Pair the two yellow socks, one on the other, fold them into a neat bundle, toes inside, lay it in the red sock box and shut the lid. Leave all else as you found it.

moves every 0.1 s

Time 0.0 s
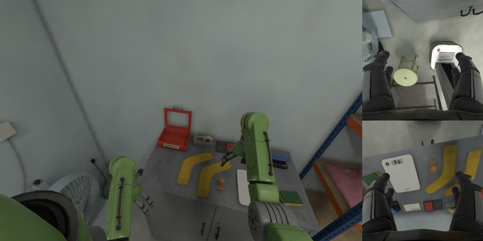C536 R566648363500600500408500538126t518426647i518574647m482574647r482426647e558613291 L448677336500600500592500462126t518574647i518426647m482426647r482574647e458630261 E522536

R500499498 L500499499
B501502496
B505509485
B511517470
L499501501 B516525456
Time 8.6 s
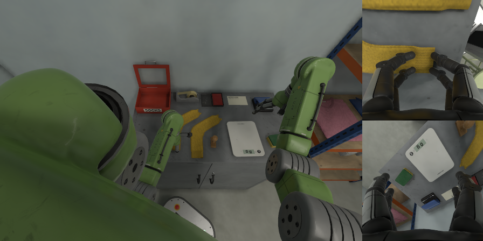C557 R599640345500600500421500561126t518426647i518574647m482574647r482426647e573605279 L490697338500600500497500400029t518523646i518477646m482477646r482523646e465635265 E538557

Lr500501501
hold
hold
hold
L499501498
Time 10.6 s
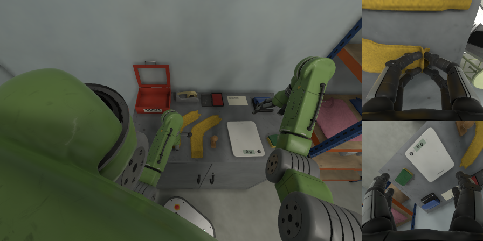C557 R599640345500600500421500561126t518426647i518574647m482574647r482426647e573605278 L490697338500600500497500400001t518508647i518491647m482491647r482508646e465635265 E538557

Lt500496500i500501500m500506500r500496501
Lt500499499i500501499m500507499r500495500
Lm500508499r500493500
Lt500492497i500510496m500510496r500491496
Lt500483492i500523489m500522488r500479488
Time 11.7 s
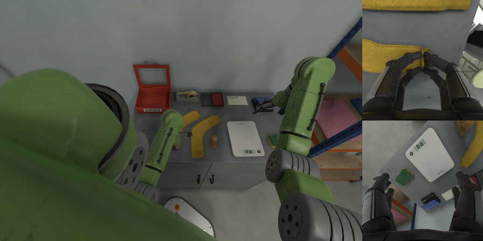C557 R599640345500600500421500561126t518426647i518574647m482574647r482426647e573605278 L490696338500600499497499400000t518507647i518491647m482492648r482507647e465635265 E537557

L500472508501499499500
L502462515502497499500
L504461525504495500500
L505463534505494501500
L506465539506494501500
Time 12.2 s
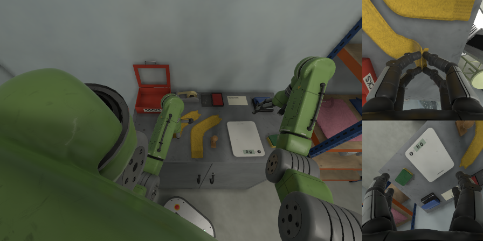C557 R599640345500600500421500561126t518426647i518574647m482574647r482426647e573605279 L492678350500600505504505400000t518507647i518491647m482492648r482507647e469631274 E538557

L507465540507494500500
L508466539507493500500
L508465538507493501500
L509465537507493501500
L512466537506493501500e514488536
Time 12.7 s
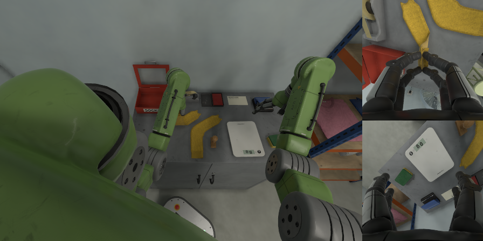C557 R599640345500600500421500561126t518426647i518574647m482574647r482426647e573605278 L496660372498599517516517403000t518507647i518491647m482492648r482507647e474624292 E538557

L515466537506493501500
L518467536506493501500
L521467535506493502500
L523467535506493502500
L524467534506493501500
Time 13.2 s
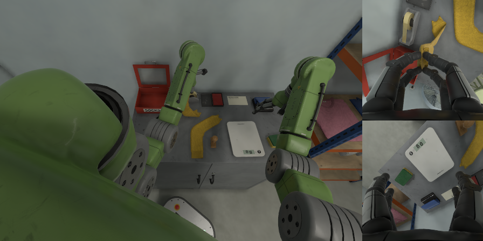C557 R599640345500600500421500561126t518426647i518574647m482574647r482426647e573605278 L506642392492596525529526408000t518507647i518491647m482492648r482507647e484613311 E538557

L524468533506493501500r500466478
L525469528505493501500
L526471520504494501500
L527475506503497501500
L527480494
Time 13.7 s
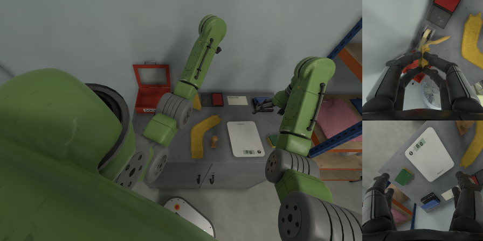C557 R599640345500600500421500561126t518426647i518574647m482574647r482426647e572605277 L519627405486594530538533414000t518507647i518491647m482492648r482507647e495598323 E538557

L527484488502501500500e515494500
L527488486501503499500
L528493485500505499500
L528497486500507500500
L528499486500508500500
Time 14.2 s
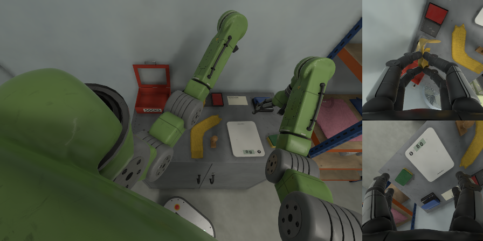C557 R599640345500600500421500561126t518426647i518574647m482574647r482426647e572605278 L534621400489594532532534412000t518507647i518491647m482492648r482507647e502596321 E538557

L528500485500508500500
L527499485500507500500
L526499486500507499500
L522499488500505499500
L517499491
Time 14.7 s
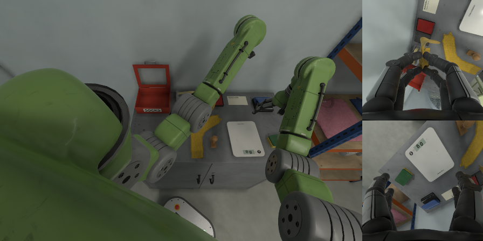C557 R599640345500600500421500561126t518426647i518574647m482574647r482426647e572605278 L549622393493594533520534408000t518507647i518491647m482492648r482507647e507595318 E538557

L514499492500501500500
L513499492
L512499493
L511499493
L506499495
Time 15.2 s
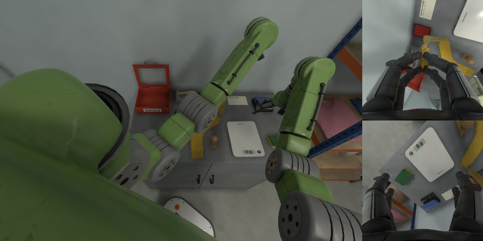C557 R599640345500600500421500561126t518426647i518574647m482574647r482426647e572605278 L556622389493594533520534408000t518507647i518491647m482492648r482507647e511593317 E538557

hold
hold
hold
hold
hold
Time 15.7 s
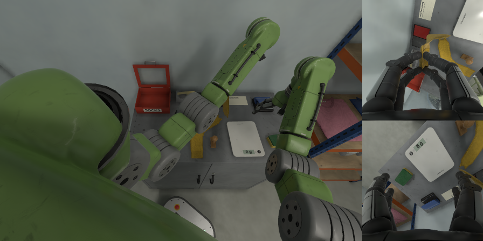C557 R599640345500600500421500561126t518426647i518574647m482574647r482426647e572605278 L557621389494594533520534408000t518507647i518491647m482492648r482507647e511593317 E538557

hold
L499499498
hold
hold
hold
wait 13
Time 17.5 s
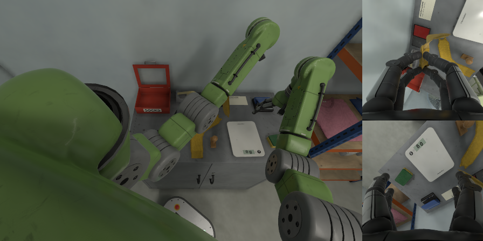C557 R599640345500600500421500561126t518426647i518574647m482574647r482426647e572605278 L556621389494594533520534408000t518507647i518491647m482492647r482507647e511593317 E538557

hold
hold
hold
hold
hold
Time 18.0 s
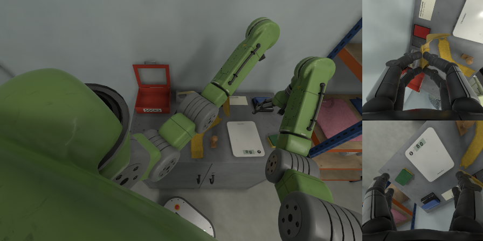C557 R599640345500600500421500561126t518426647i518574647m482574647r482426647e572605278 L556621389493594533520534408000t518507647i518491647m482492647r482507647e511593317 E538557

hold
hold
hold
hold
hold
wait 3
